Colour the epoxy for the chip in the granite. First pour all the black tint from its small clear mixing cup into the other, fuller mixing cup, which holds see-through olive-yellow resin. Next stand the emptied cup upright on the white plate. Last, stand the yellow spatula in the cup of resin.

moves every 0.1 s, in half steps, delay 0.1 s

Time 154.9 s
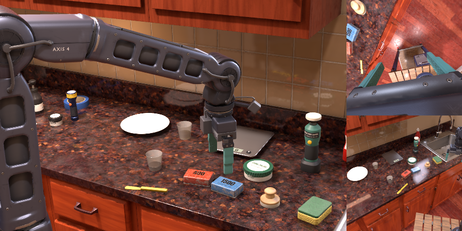C524 R523669553500600500524500403110e418570497

hold
R497502510500502502500
R492506523499504506500
R486514551497508512500
R478524576496514518497
R469532602496518522500
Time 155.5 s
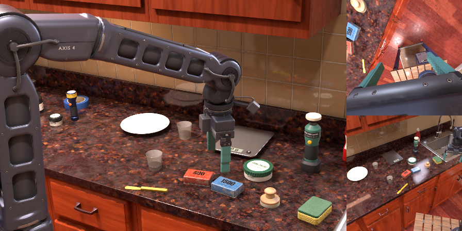C524 R521671559495600499521500402110e421570499

R464534613496520524495
R462536619498522526500
R462536623498522528500
R462538621500522528500
R462538623500522528496
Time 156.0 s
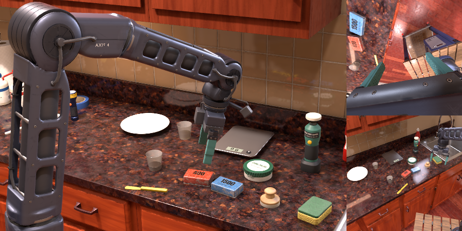C524 R514679584476597499505500400105e437573510

R462538621502522528500
R462538623504522528500
R462540621504522526500
R462540621504522526496
R462542621506522527500
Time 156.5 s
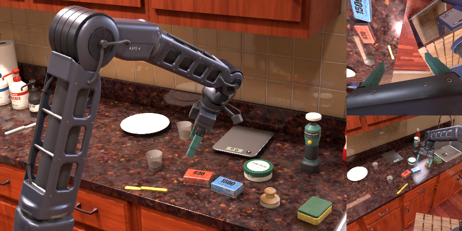C524 R505688612457590505488500401097e453579525

R462544619506522527500
R460546621508522527500
R460548619508522527495
R460550617510522527500
R460552615510524527496
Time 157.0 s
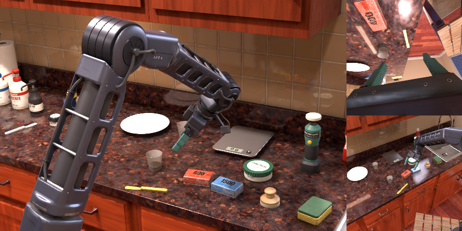C524 R496698639441579517471499404092e466587539

R458556613512524525500
R459560609512524525495
R455566601512522523500
R456572591512522523500
R462564571512518519500
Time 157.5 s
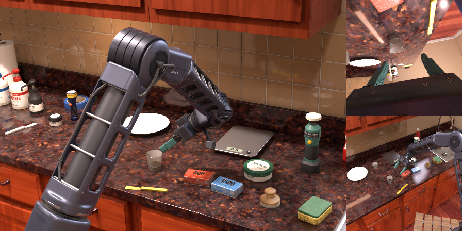C524 R485713665430562535454499411083e480601555

R472552548511514515500
R484532525
hold
R498504502502502500500
R500500500500502500500
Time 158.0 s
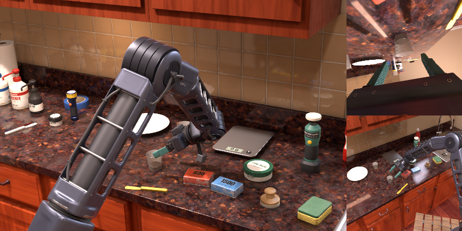C524 R481720671429556542449500414083e484607559

R500500500
R500500500500500500497
R496506502
R490516505500500500493
R477534512
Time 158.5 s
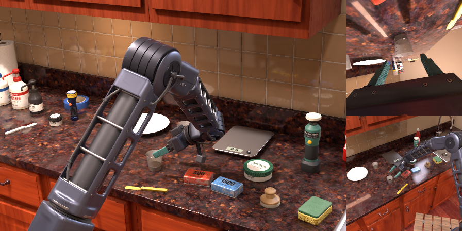C524 R481721672429556543448500414076e485607558

R466552519500500500489
R458560523
R458556525500500500496e501528536
R466544521
R477528516
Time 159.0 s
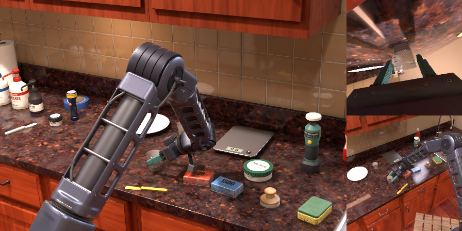C524 R473732676429556543448500414061e486612564

R487514507
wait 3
R500500500500500500497
R500500500500500500496
hold
hold
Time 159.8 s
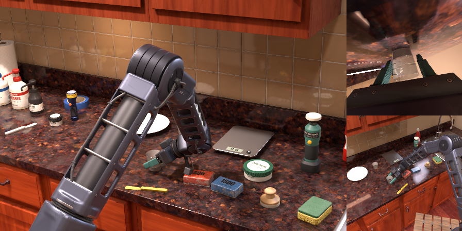C524 R471735677429556543448500414061e486614567

R500498500500500500497
hold
R500500500500500500497
hold
R500498502
R505488506500500498500
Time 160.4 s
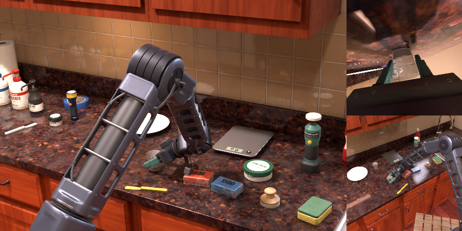C524 R471735677429556543448500414053e486614567

R511476515498500496500
R526464530493500489500
R538456545489500483500
R551458560486500477500
R560462569486500475500
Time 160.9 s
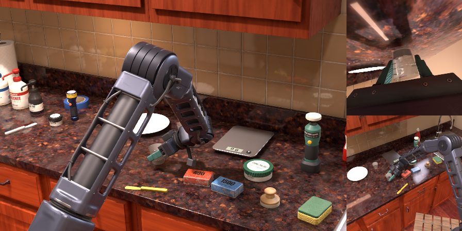C524 R476728683433563540448500414053e480612570

R566472576486500475500
R570476578486500477500
R570482580486500477500
R569486582488502477500
R569490582488502477500
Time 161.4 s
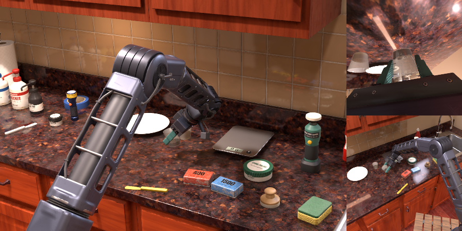C524 R489723699445577533449500414053e475617580

R569492582488502477500
R567496582486500475500
R563500582484500473500
R556504575482500470500
R545508564482500470500
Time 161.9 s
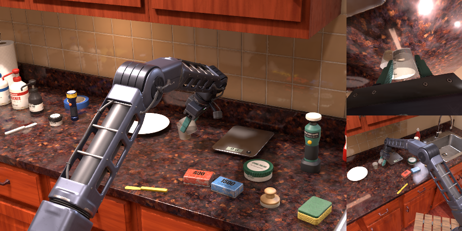C524 R505721717460589524448500414053e473634596

R528508545486500475500
R514508527490500481500
R505504512
hold
hold
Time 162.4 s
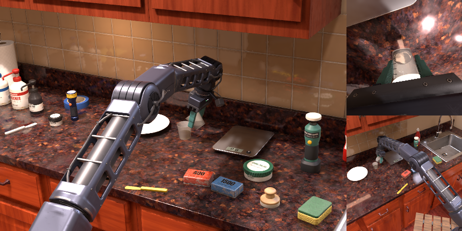C524 R511723727476596514448500414053e469649608

hold
hold
hold
hold
hold
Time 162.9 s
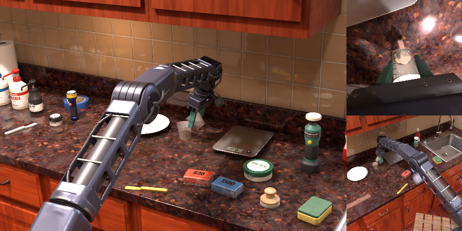C524 R511723727476596514448500414053e469649607

hold
R500498500496500496500
R502498500495498490500
R502498502490494481500
R502498502484492473500
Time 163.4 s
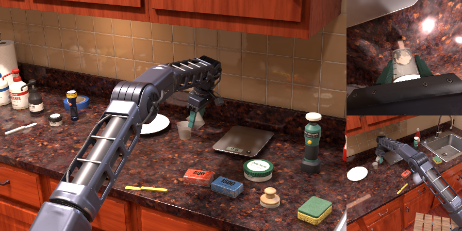C524 R511722727479597513449500414053e468650608

R500498504481490466500
R502494504479490462500
R502494504479492462500
R500494504481492462500
R500492504483492464500
